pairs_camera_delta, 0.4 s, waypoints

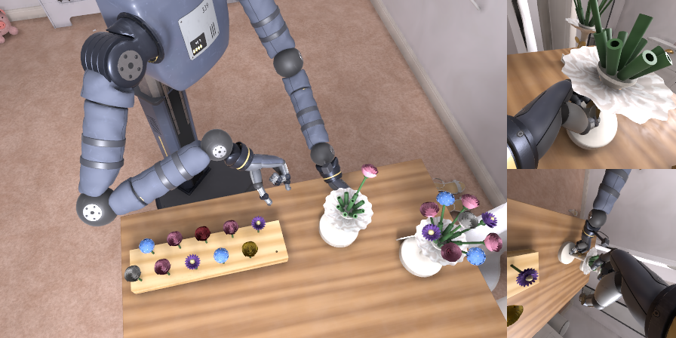R 65 63 942, 43 87 25, 71 -49 50, 37, tips 15 11 124, 15 83 125, 7 43 74, -10 40 66, -22 39 60. L 273 166 1118, -19 96 19, -96 -22 14, 9, tips 14 -29 124, 16 -60 125, 7 -45 63, -10 -43 56, -22 -42 51. Base. Camera 1095, -1 -50 -86

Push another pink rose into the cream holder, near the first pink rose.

R: position x=-133 y=+83 z=+54 rotation rx=+9.5 ry=+7.3 rz=-0.1 grip=+1 thumb thumb_x=+0 thumb_y=+0 thumb_z=+0 index index_x=+0 index_y=+1 index_z=+0 middle middle_x=+0 middle_y=+0 middle_z=-1 little little_x=+0 little_y=+0 little_z=-1 | L: position x=+0 y=-1 z=-1 rotation rx=+0.1 ry=+0.0 rz=+0.1 grip=-9 thumb thumb_x=+4 thumb_y=-17 thumb_z=-5 index index_x=+3 index_y=+21 index_z=-8 middle middle_x=+0 middle_y=+0 middle_z=+0 ring ring_x=+0 ring_y=+0 ring_z=+0 little little_x=+1 little_y=+1 little_z=+1 | base forward=+0 left=+0 turn_left=+0.0
